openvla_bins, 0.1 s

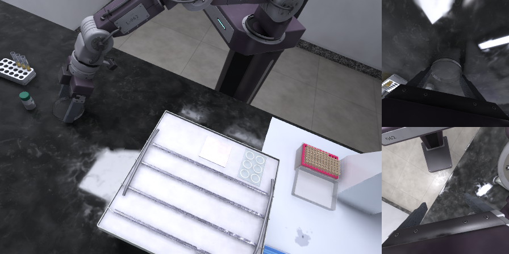R -123 -398 681, -18 54 82, 39 80 -45, 110. L -370 -62 728, -57 59 57, 39 80 -45, 85. Camera 1511, 18 -54 -82

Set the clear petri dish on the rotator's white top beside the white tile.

128 128 128 128 128 128 255 128 126 125 128 128 128 190
